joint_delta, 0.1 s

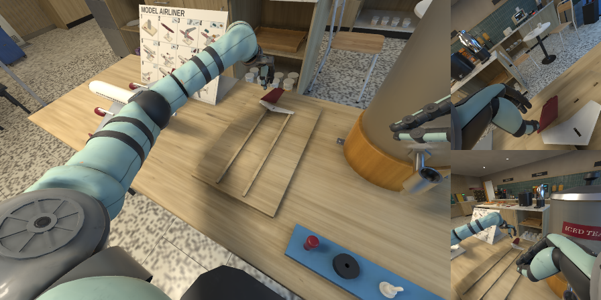R joints 93 80 -54 137 94 -52 114, 415 -41 277, -13 73 -67, 98 18 0, 0, tips 11 34 103, 18 41 105, 3 41 105. L joints 72 48 -37 66 80 -77 49, 714 258 87, 0 -17 -99, -100 0 0, 24, tips 13 -21 105, 18 -58 105, 3 -58 105. Torso joints 182. Base. Head 32 42. Camera 169 44 472, 48 39 -78, 52 -85 -11

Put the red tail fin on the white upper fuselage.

Rt500502499i501501500m501500500 L495499500500497506497501t500500500 B500500500 E499500
